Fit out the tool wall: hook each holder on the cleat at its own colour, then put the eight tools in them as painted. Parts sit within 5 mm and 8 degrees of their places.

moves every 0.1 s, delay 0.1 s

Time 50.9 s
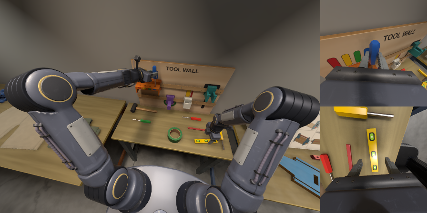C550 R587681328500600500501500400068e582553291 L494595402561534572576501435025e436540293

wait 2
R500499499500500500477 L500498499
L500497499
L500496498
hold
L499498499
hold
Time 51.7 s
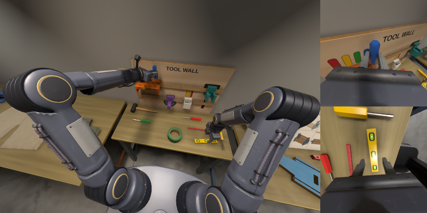C550 R587681328500600500501500400045e582553291 L494594402561534572576501435025e436540292

hold
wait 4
L500500498
L499502498
L499503499
L500504499
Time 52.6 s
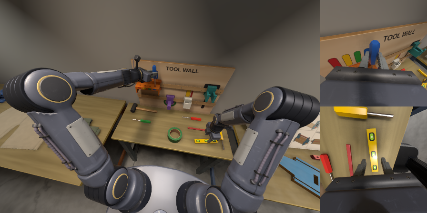C550 R587681328500600500501500400045e582553291 L494594402561534572576501435025e436540292

L500503498
L500502498
hold
hold
R500504499 L500502499
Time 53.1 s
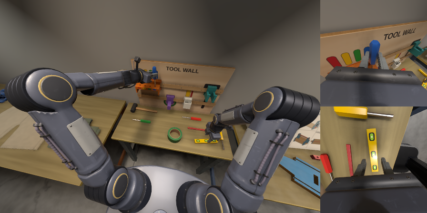C550 R587681328500600500501500400045e582553291 L494596402561534572576501435025e436540293

R499509499 L500505499
R499519500 L499511499
R500527499 L499517499
R500528499 L500520499
R499523499 L500520499
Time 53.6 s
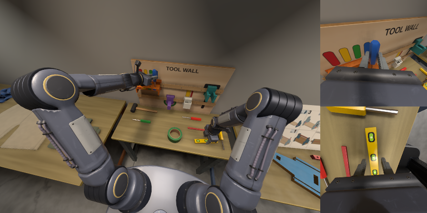C550 R587690328500600500501500400045e582558297 L494602402561534572576501435025e435542295

R499513499 L500518499
R500505499 L500517499
R500501500 L500514498
L499510498
R500499499 L499505499
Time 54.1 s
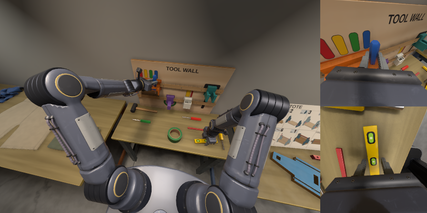C550 R586696328500600500501500400045e583563301 L494611401561534572576501435025e436544300

L500502499
hold
L500500499
hold
hold
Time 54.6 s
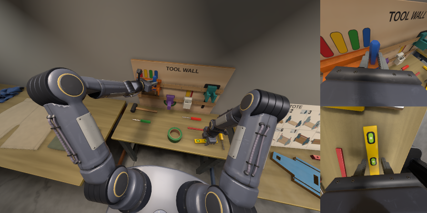C550 R587696328500600500501500400045e583563301 L494613402561534572576501435025e436545301

R500500499500500500460 L500499499500500500512
R500500499500500500460
R500499499500500500460
hold
hold
R500500500500500500470
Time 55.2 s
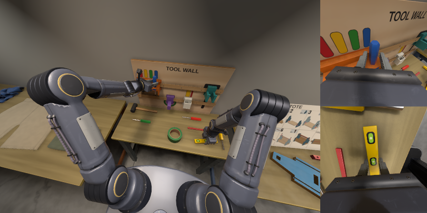C550 R587696328500600500501500400029e583563301 L494613402561534572576501435037e436545301

R500499500
R500498500 L499499498
R500496499 L498498497
R499489500502501501500 L495496493
R497481503503502502500 L492495488
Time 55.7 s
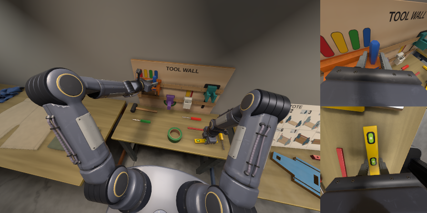C550 R587695328500600500501500400029e583563301 L493612401561534572576501435037e436545301

R493474510506506506500 L488494479500500501500
R488470518511511510500 L484495472499501503500
R484468525516516513500 L483502467498503507500
R480467530519519516500 L484512465496505512500
R480468533520520517500 L487524471493508519500
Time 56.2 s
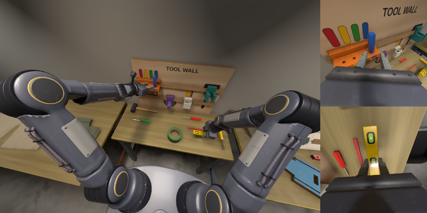C550 R580680338486597521480518404029e590555289 L486612388560540569574505433037e432540290

R482468533520520517500 L490533480491510524500
R482467534520520517500 L490538487490511526500e522497509
R482467532520520517500 L490539490490511527500
R482466533521521518500 L490540491490511529500
R483465533522521518500e538536491 L488539491490511529500
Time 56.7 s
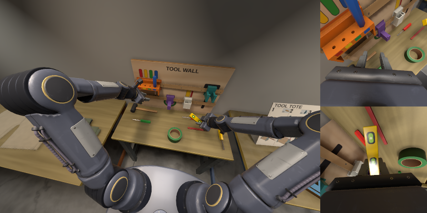C550 R570663356474574562438537430029e607558275 L480631379545575549553522418037e439538289

R484464533522521518500e532540500 L487538492489511529500
R483462533522521518500 L487538492489511529500
R484463532522521518500 L487537492490512529500
R485464531521520517500 L486536492490512529500
R485463530522521518500 L485536492490511530500
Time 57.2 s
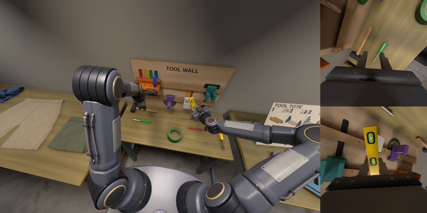C550 R562643374487535593407529476029e622578277 L473652375505596527520525405037e465542300

R487464529521521517500 L486534493490511529500e562534517
R489470526519519515500 L486533493490511528500e560540515
R490476524516516513500 L486533493490511528500e557546513
R494489519511511509500 L488529494491510525500e547545510
R497501515506506504500 L491523495493508520500e536540506
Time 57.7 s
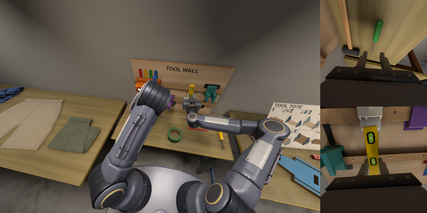C550 R556628389515503599401503515029e615600297 L466670372457590513489509401037e497561308

R500506511503502501500 L493514496495505513500e523529504
R500508508 L497507498497503507500
R500506505
R500503502 L499501499
hold
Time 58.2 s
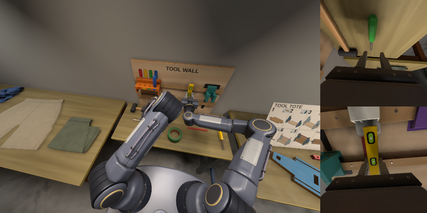C550 R556631394518499598402500518029e611607302 L463676371443582510482500402037e508573309

R499499500
hold
R499499499
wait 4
L499499499
R498498499
hold
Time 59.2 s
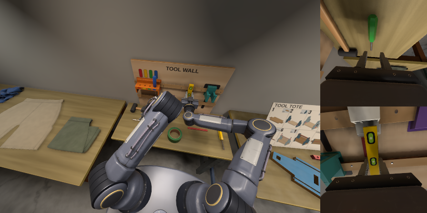C550 R556632395518500598402500518029e611607302 L463676371443582510482500402037e508573310

hold
L499500500
hold
hold
R500500500
R500501500 L499499499
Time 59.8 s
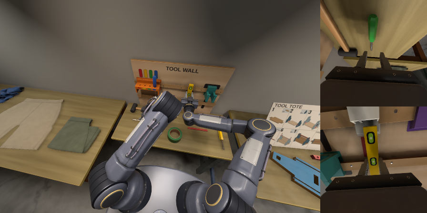C550 R556631395518500598402500518029e611607302 L463676371443582510482500402037e508573310

R500503501
R500504502
R499504501501500500500
R499504500
R500504500
